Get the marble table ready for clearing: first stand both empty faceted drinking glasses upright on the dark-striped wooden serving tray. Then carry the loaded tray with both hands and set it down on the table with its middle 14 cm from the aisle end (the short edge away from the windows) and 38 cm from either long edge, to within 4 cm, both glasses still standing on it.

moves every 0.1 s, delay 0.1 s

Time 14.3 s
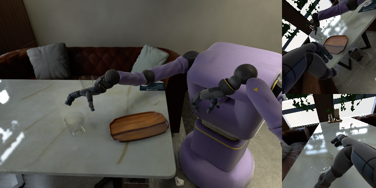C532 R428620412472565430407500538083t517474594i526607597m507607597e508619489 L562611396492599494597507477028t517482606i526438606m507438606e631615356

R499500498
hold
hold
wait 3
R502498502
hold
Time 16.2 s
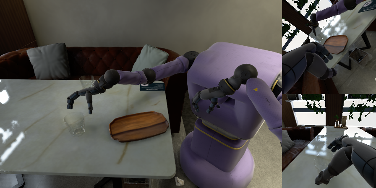C532 R430618408474575440404484522079t517488604i526582606m507582606e509615486 L562611397492599494597507477028t517482606i526438606m507438606e631615356

R508493497510492507500t500507501i500495500m500495500
R507494497510493507500t500513500i500495500m500495500
R507494498510493508500t500512500i500496500m500496500e499496501
R507495498509492509500t500511500e498498503
R506496499509492509500t500502500i500496500
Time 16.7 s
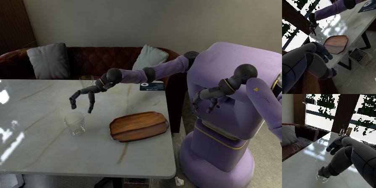C532 R433615406471583452405468503049t517505606i526570606m507570606e508614486 L562611396492599494597507477028t517482606i526438606m507438606e631615356

R507496499508492509500t500512499i500490498m500494499
R507496499508492510500t500503500i500498500m500499500
R505497499507493510500t501514498i500493498m500497499
R504497500507493510500t500498500i500504501m500504501
R504498502506492511500
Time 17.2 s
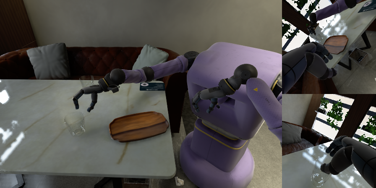C532 R435614406462583460413453483033t517515605i526564606m507564606e507615490 L562611397491599494597507477028t517482606i526438606m507438606e631615356

R503499503505491511500
R501500504504491511500
R500501505504491511500i500501500m500501500
R498503507503491511500
R496504509502490510500
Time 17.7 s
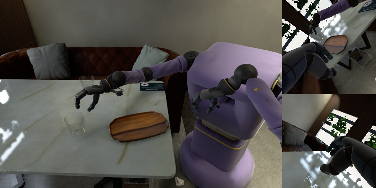C532 R435614407452578461429439465039t517513605i526568607m507568607e505618497 L562611397492599494597507477028t517482606i526438606m507438606e631615356

R494505511501490509500
R493506512500491507500
R494506510500493505500
R495503507500494503500
R498501504
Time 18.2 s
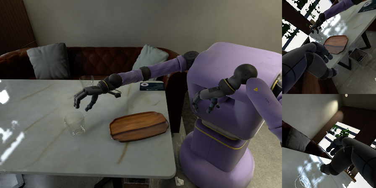C532 R432618412447571453446430453040t517513605i526568607m507568607e503621506 L562611397492599494597507477028t517482606i526438606m507438606e631615356

hold
hold
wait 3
R501498499
hold
R502498500
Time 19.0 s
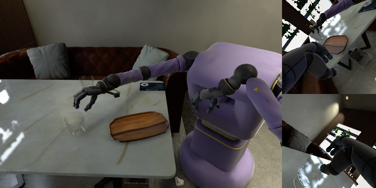C532 R431618413448571452448429452040t517513605i526568607m507568607e503621507 L562611397492599494597507477028t517482606i526438606m507438606e631615356

hold
hold
R501505500
R500513499
R499519498
R499521498t500501500i500499500
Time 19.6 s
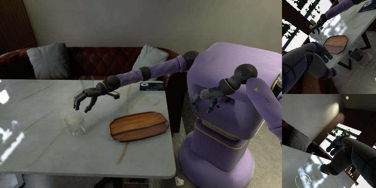C532 R430622412448571452448429452040t517513605i526568607m507568607e503623507 L562611397491599494597507477028t517482606i526438606m507438606e631615356

R500519499t500505500i500497500m500498500e503507495
R501514500t500501500i500499500m500499500
R501512501t500505500i500496500m500498500
R501511500t500504500i500495500m500495500
R501505499i500495500m500495500
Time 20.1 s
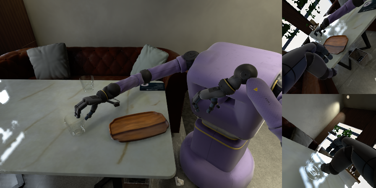C532 R430632412448571452448429452036t517515606i526566607m507566607e505627506 L562611397491599494597507477028t517482606i526438606m507438606e631615356

R501500499t500504500i500495500m500495500
R500498499i500495500m500495500
Rt500504500
R500498500t500502499i500498499m500499499
R500498500t500505499i500498499m500500499
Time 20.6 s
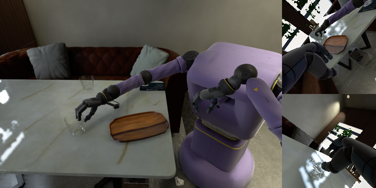C532 R429633411448571452448429452023t517520606i526559607m507559607e505627505 L562611397492599494597507477028t517482606i526438606m507438606e631615356

Rt500504499
Rt500506499i500496499m500498500
hold
hold
Ri500497500
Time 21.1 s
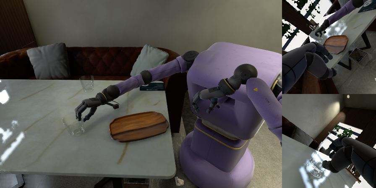C532 R429633411448571452448429452016t517525605i526556605m507556605e505627504 L562611397492599494597507477028t517482606i526438606m507438606e631615356

R501498500t500503500m500500501
hold
Ri500497499m500499500
Rt500503499i500497499m500499500
Ri500497499m500499500
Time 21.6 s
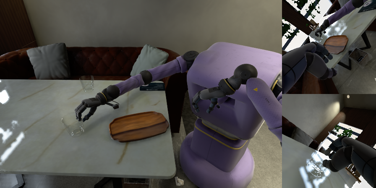C532 R429633411448571452448429452012t517527605i526554606m507554606e505627504 L562611397492599494597507477028t517482606i526438606m507438606e631615356

R503495501t500504499i500497499m500499500
R504489503t500505499i500497499m500499500
R505483505t500502500i500499500m500500501
R507478506t500502500i500498500
R508478505t500502500
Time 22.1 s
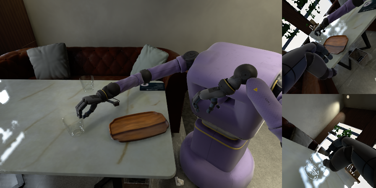C532 R430629412448571452448429452008t517529604i526552606m507552606e504626506 L562611397492599494597507477028t517482606i526438606m507438606e631615356

R506483504t500503499i500497499m500499500
R504489503t500504499i500496499m500499500
Rt499497501i500501501m500501501
Rt499500502i500497501m500497501
Ri500497501m500497501
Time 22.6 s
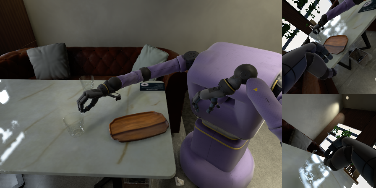C532 R432623413448571452448429452005t517531604i526551606m507551606e503624509 L562611397492599494597507477028t517482606i526438606m507438606e631615356

Rt500503500i500495500m500495500
R501496500t500490500i500512500m500512500
R501492500t500483500i500519500m500514500
R501489499i500517500m500513500
R500488499m500509500
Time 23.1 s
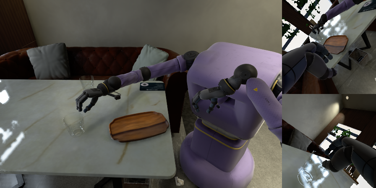C532 R431621413448571452448429452024t517520606i526560607m507560607e503623508 L562611397492599494597507477028t517482606i526438606m507438606e631615356

R500490499m500505500
R501494500t500497500i500504500m500504500
hold
hold
hold
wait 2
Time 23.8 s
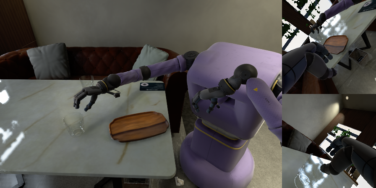C532 R431618413448571452448429452039t516513606i526567607m507567607e503621507 L562611397492599494597507477028t517482606i526438606m507438606e631615356

hold
R500505500
R499513498
R498519496
R498520496t500501500i500498500m500498500
R499519498
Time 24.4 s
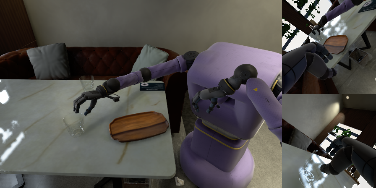C532 R430625411448571452448429452039t516513606i526567607m507567607e504623506 L562611397492599494597507477028t517482606i526438606m507438606e631615356

R501515499i500499500m500499500
R501512500t500501500
R501510501t500505500i500494500m500494500
R501505500
R500501500t500505500i500494500m500494500
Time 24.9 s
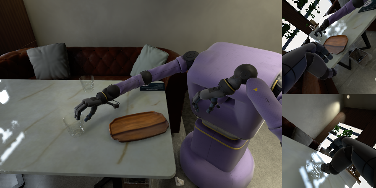C532 R429633411448571452448429452032t517516606i526563607m507563607e505628505 L562611397492599494597507477028t517482606i526438606m507438606e631615356

R500498499t500505500i500496500m500496500
Rt500502500i500499500m500499500
R501498499t500504499i500496499m500498499
R500498499t501506498i500495498m500497499
hold
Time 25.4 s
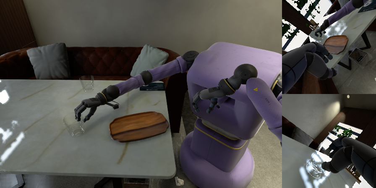C532 R428633410448571452448429452022t517521606i526558606m507558606e505628504 L562611397492599494597507477028t517482606i526438606m507438606e631615356

Rt500505499i500496499m500498500
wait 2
Rt500503500i500497500m500499501
hold
Rm500499500
Rt500504499i500497499m500499500
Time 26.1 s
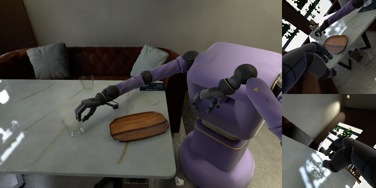C532 R428633410448571452448429452011t517526605i526553606m507553606e505627503 L562611397492599494597507477028t517482606i526438606m507438606e631615356

Ri500497499m500499500
R502497501t500505499i500496499m500499500
R503493502t500506499i500496499m500499500
R505487503t501507499i500496499m500498500
R507479505t501508498i500495498
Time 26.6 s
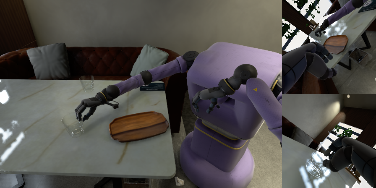C532 R429632410448571452448430452008t517527605i526551606m507551606e505627504 L562611397492599494597507477028t517482606i526438606m507438606e631615356

R507475506t501509497i500494497m500497499
R506478506t501510497i500493497m500497499
R506485504m500497499
R503491502
hold
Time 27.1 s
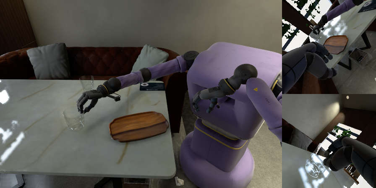C532 R431623413448571452448429452003t517531604i526549605m507549605e504624507 L562611397492599494597507477028t517482606i526438606m507438606e631615356

Rm500497499
hold
R504498501
R511498502499497501500e498499505
R520497502499494501500e498500512
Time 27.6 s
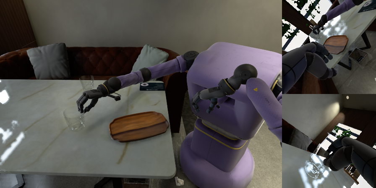C532 R432623413448571452448429452003t517531604i526549606m507549606e504624508 L562611397492599494597507477028t517482606i526438606m507438606e631615356

R532496503500491500500
R543497503500489500500
R548498504500487500500
R550497504500486500500
R551497504500485500500
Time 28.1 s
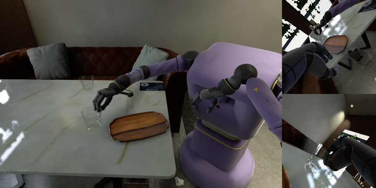C532 R452623414459571443459429442003t517531604i526549606m507549606e503625520 L562611397492599494597507477028t517482606i526438606m507438606e631615356

R551497504499485500500
R551498504499485500500
R549498503500486500500
R545501503500487500500
R539505503500489500500e501498509
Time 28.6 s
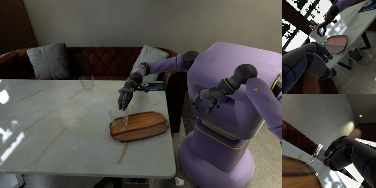C532 R480622415475571434476429434003t517531604i526549606m507549606e504625531 L562611397492599494597507477028t517482606i526438606m507438606e631615356

R525513502500493500500e502503505
R510519500e503509501
R503517500
R501510500
R501506501t500507498i500493497
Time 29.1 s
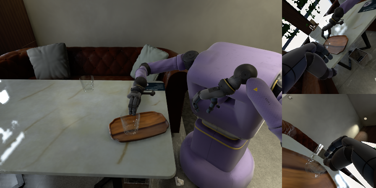C532 R488630416481570431482429432003t518531604i526549606m507549606e505627535 L562611397491599494597507477028t517482606i526438606m507438606e631615356

R500506500
hold
hold
R501498500500500500500m500495499
hold
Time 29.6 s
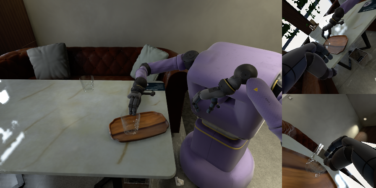C532 R489630416481570431482429432003t517532604i526550606m507550606e506627535 L562611397492599494597507477028t517482606i526438606m507438606e631615356

hold
hold
R501498501
hold
R501498500
hold
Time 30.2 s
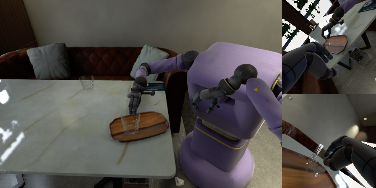C532 R489629416481570431482429432003t517531604i526549606m507549606e506627535 L562611397492599494597507477028t517482606i526438606m507438606e631615356

hold
R501498501
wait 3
R501499500500500500500t500506498i500495497m500497498
Rt500503499i500498499m500499499
Rt500499500i500501500m500501500
Rt500497500i500503500m500503500
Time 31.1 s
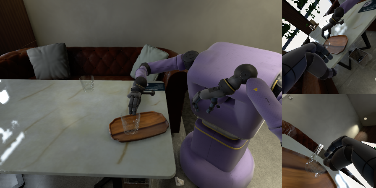C532 R489629416482570431482429432004t517530604i526549606m507549606e505627535 L562611397491599494597507477028t517482606i526438606m507438606e631615356

Rt500495500i500504500m500504500
Rt500486501i500514500m500514500
Rt500488501i500515500m500514500
Rt500492501i500512500m500512500
Ri500503500m500503500
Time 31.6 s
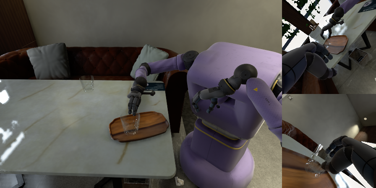C532 R489629416481570431482429432030t517518605i526564606m507564606e506627535 L562611397492599494597507477028t517482606i526438606m507438606e631615356

Ri500499500m500499500
R502498500t500496500i500501500m500501500
R501493500t500496500i500503500m500503500
R500487501t500496500
R499474505501501500500t500486500i500513500m500513500
R498463510502502500500t500479499i500524500m500521500
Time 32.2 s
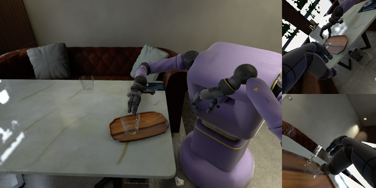C532 R488627416481570431482429432039t517513606i526568606m507568606e505626535 L562611397492599494597507477028t517482606i526438606m507438606e631615356

R488470522505505500500t500470495i500534493m500531495
R474488534509510499500t500471490i500528491m500527492
R467497539510512498500t501480490i500519490
R465498540510512497500t500489492i500509494m500509494
R465498540511512497500t499496496
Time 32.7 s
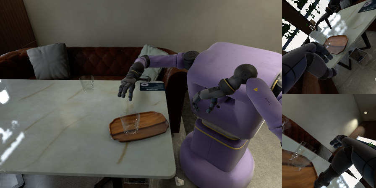C532 R478617430474578443471437427083t517478598i526604600m507604600e505615544 L562611397492599494597507477028t517482606i526438606m507438606e631615356

R465499539511513497500t500499499
R465499539511513497500
R465498539510512496500
R465498540510512496500e501491503
R465498540510512496500e499492499
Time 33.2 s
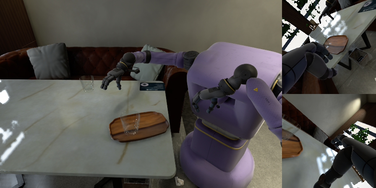C532 R458617452470589466450455426083t517474595i526607596m507607596e508610551 L562611397492599494597507477028t517482606i526438606m507438606e631615356

R465498540510512495500e497494495
R465499539510512495500e496495492
R465498539510512495500
R465498540510512494500
R465499539509512494500
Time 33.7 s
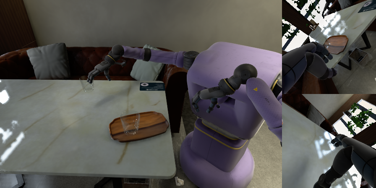C532 R438617475474596490431474432083t517474595i526607596m507607596e508606551 L562611397491599494597507477028t517482606i526438606m507438606e631615356

R464498539509512494500
R466498537508511494500
R469498534508510494500
R475498528506508495500
R482498521505506496500
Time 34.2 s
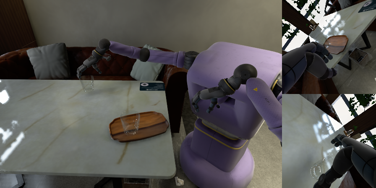C532 R418618496487599510416494446083t517474595i526607596m507607596e503602539 L562611397492599494597507477028t517482606i526438606m507438606e632615356

R490498514503504498500
hold
hold
hold
hold
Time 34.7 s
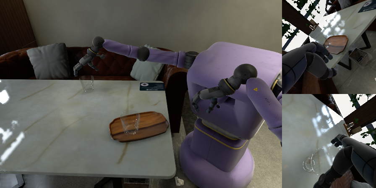C532 R413618502492599515413500451083t517474595i526607596m507607596e502597531 L562611397492599494597507477028t517482606i526438606m507438606e632615356

hold
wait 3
R501505501
R500513502
R499519503
R498522504t500501501
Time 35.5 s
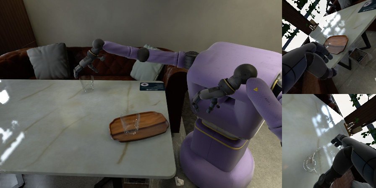C532 R412622503492599515413500451083t517474595i526607596m507607596e502599532 L562611397492599494597507477028t517482606i526438606m507438606e632615356

R498521503t500504502i500497501m500499500
R500517502t500501500i500500501m500500501
R502513501t500505503i500496502m500498501
R502510501t500510505i500491503m500496502
R502506501t500514507i500488504m500494502
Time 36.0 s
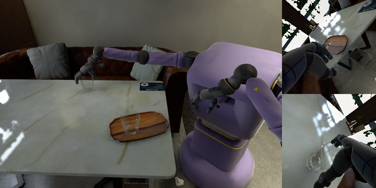C532 R411632504491599515413500451083t517477597i526606598m507606598e502604534 L562611397492599494597507477028t517482606i526438606m507438606e632615356

Rt500509504i500494502m500498500
Rt500503502i500499501m500502500
R500502500t500498499i500503499m500505498
hold
Ri500499501m500501500
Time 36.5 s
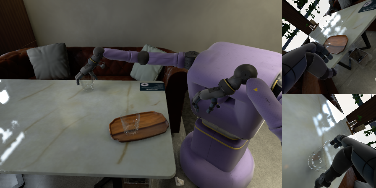C532 R411633504492599515413500451083t516481599i526602599m507602599e502605534 L562611397492599494597507477028t517482606i526438606m507438606e632615356

Rt500502501m500499501
Ri500497502
Rt500503502
Rm500500501
Ri500498501
Rt500503501i500498501
Rt501503501i500498501m500500501
Rt501503501i500498501
Ri500498501m500500501
Rt500503501i500497501m500499500
Rt500503501
hold
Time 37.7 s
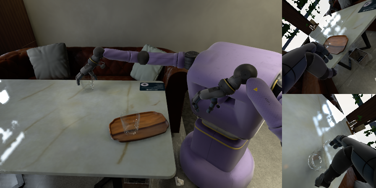C532 R411634504492599515413500451083t516485601i526598602m507598602e502605534 L562611397492599494597507477028t517482606i526438606m507438606e632615356

Rt501502501i500498501m500501500
Rm500500501
Rt501501501i500498501
Rt501502501i500498501
R502497500t500503501i500497501m500499500
R502489500t500504502i500496502m500499501e499492495
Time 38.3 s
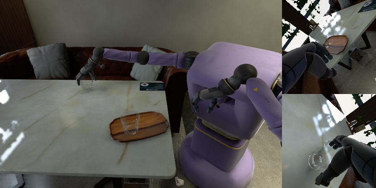C532 R411634504492599515413500451083t517487602i526597603m507597603e502605534 L562611397492599494597507477028t517482606i526438606m507438606e632615356

R502481500t500504502i500495502m500498501
R503476500t500505502i500495502m500498501
R503479500t500506502i500494502m500498501
R502487500t500506501i500493502m500498501
R502494500t500507501i500493502m500497501
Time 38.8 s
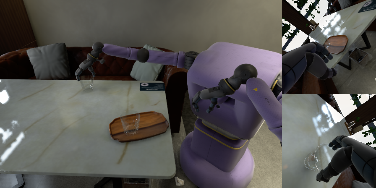C532 R411625504492599515413500451083t516494605i526593605m507593605e502600532 L562611397492599494597507477028t517482606i526438606m507438606e631615356

Rt500503501m500499501
Rt500506502i500489502m500491502
Rt500504501i500491501m500493501
Rt499496500i500500499m500502499
Rt501481494i500515494m500516494
